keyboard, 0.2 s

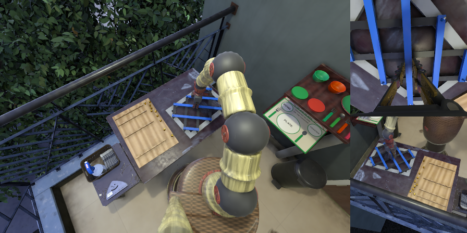R 161 1009 573, 0 100 0, -11 0 -99, 20. Base. Camera 1682, 0 91 43, 100 0 0

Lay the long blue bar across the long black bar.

> a1 f7 x7
